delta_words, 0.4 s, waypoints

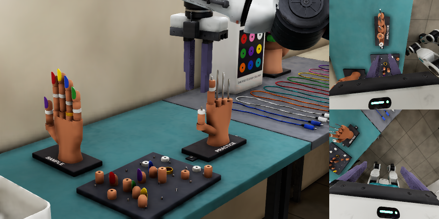R 442 205 1162, 0 100 0, 100 0 -9, 128. L 78 354 1213, 0 100 0, 84 0 -54, 30. Camera 553, 0 32 95, 100 0 0

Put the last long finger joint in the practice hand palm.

R right 0 tipaway 0 L left 65 down 78 near 114 ccw 25
